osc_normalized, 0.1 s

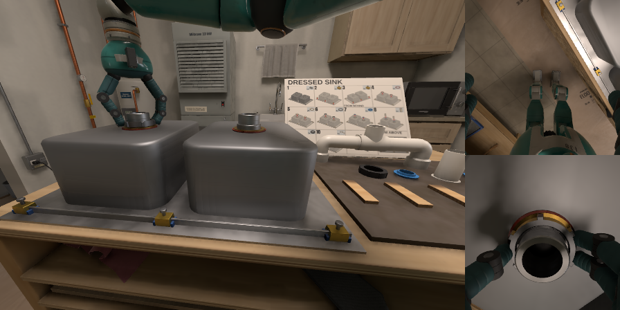R 591 -184 150, 0 1 -100, -11 -99 -1, 57, tips 0 -37 145, 12 36 146, -12 37 147. L 468 72 349, 0 0 -100, 0 -100 0, 126, tips 0 75 145, 12 -74 147, -12 -74 147. Base. Head -46 20. Camera 172 -67 196, 65 -67 -34, -72 -70 0

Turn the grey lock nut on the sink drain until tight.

[0.000, 0.002, -0.002, 0.007, 0.005, -0.332, 0.33, 0.000, 0.000, 0.000, 0.000, 0.000, 0.000, 0.000, 0.000, 0.000, 0.000, 0.000, 0.000, 0.000, 0.000, 0.000, -1.00, 0.000, 0.000, 0.000, 0.000, 0.000, 0.000, 0.000, 0.000, 0.000, 0.000, 0.000, 0.000, 0.000, 0.000]
